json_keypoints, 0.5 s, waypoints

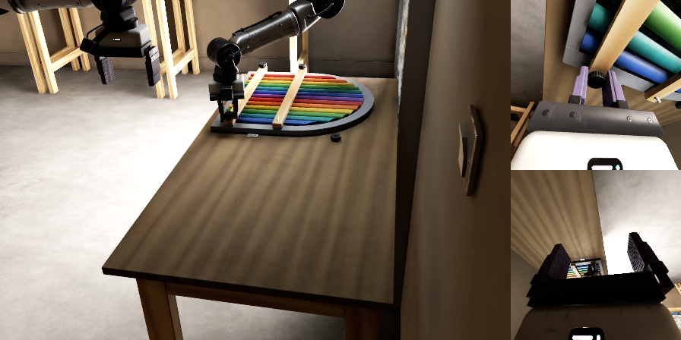R 443 74 298, 0 0 -100, 0 -100 0, 94. L 84 161 58, 0 0 -100, -26 96 0, 26. Base. Camera 1387 594 669, -83 -23 -50, -24 97 -6
{"right": {"points": [442.7, 74.0, 417.6, 442.8, 131.0, 297.6, 442.9, 17.0, 297.6]}, "left": {"points": [83.5, 161.1, 178.4, 77.8, 183.5, 58.4, 89.9, 139.0, 58.4]}, "base": [0.0, 0.0, 0.000]}

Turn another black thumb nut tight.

{"right": {"points": [442.6, 73.7, 417.8, 442.6, 130.7, 297.8, 442.6, 16.7, 297.8]}, "left": {"points": [81.9, 161.1, 178.3, 95.9, 172.9, 58.3, 69.0, 148.6, 58.3]}}
